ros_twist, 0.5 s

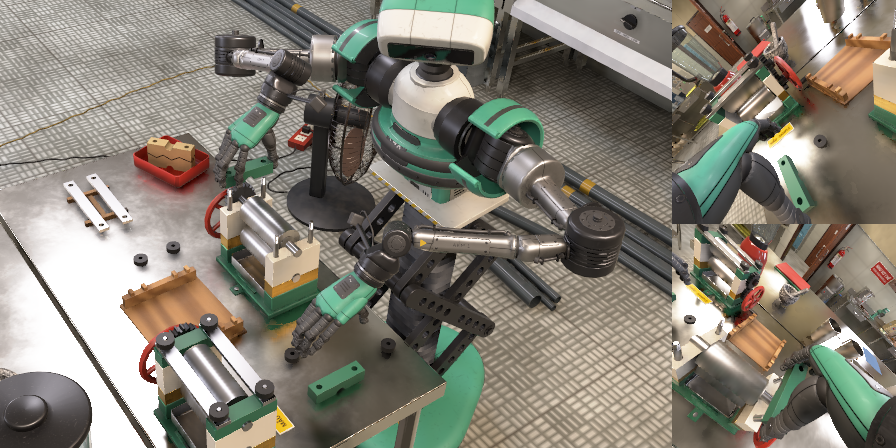R 440 -72 224, 0 0 -100, 99 12 0, 93, tips 14 -9 124, 21 86 128, 4 112 124, -13 111 120, -28 98 106. L 492 275 104, 0 -1 -100, -99 12 0, 96, tips 15 22 118, 21 -115 118, 4 -116 120, -13 -116 116, -28 -112 97. Base. Camera 1174 1072 1183, -50 -60 -62, -80 60 7

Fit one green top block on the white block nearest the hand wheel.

right_twist: {linear: {x: 0.000, y: 0.000, z: 0.000}, angular: {x: 0.00, y: 0.00, z: 0.00}}
right_gripper: {position: 0.081}
right_thumb: {thumb_x: 0.000, thumb_y: -0.003, thumb_z: 0.002}
right_index: {index_x: 0.000, index_y: 0.000, index_z: 0.000}
right_middle: {middle_x: 0.000, middle_y: 0.000, middle_z: 0.000}
right_ring: {ring_x: 0.000, ring_y: 0.000, ring_z: 0.000}
right_little: {little_x: 0.000, little_y: 0.000, little_z: 0.000}
left_twist: {linear: {x: 0.006, y: 0.042, z: -0.090}, angular: {x: 0.00, y: 0.00, z: 0.00}}
left_gripper: {position: 0.096}
left_thumb: {thumb_x: 0.000, thumb_y: 0.000, thumb_z: 0.000}
left_index: {index_x: 0.000, index_y: 0.000, index_z: 0.000}
left_middle: {middle_x: 0.000, middle_y: 0.000, middle_z: 0.000}
left_ring: {ring_x: 0.000, ring_y: 0.000, ring_z: 0.000}
left_little: {little_x: 0.000, little_y: 0.000, little_z: 0.000}
cmd_vel: {linear: {x: 0.000, y: 0.000}, angular: {z: 0.000}}
